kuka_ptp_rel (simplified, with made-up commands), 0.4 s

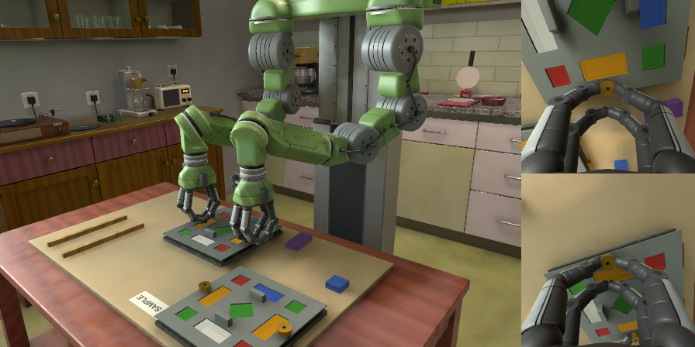R joints -10 -22 77 53 52 -138 -100, 474 -130 47, 0 -1 -100, -95 30 0, 16, tips 18 -15 145, 18 16 146, -18 5 141, -18 -5 141. L joints -19 -17 72 54 54 -140 60, 472 67 47, 1 0 -100, -98 22 -1, 16, tips 19 15 145, 18 -17 146, -18 -4 142, -18 5 141. Torso joints 650. Base. Camera 1101 660 480, -71 -64 -30, -66 75 -3

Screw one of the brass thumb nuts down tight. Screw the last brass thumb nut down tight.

R: PTP_REL {A1 0.04, A2 -0.49, A3 0.35, A4 0.35, A5 0.12, A6 -0.22, A7 0.24}
R: GRIP(1.2)
L: PTP_REL {A1 -0.02, A2 0.75, A3 -0.84, A4 0.26, A5 0.46, A6 -0.56, A7 -5.90}
L: GRIP(1.2)
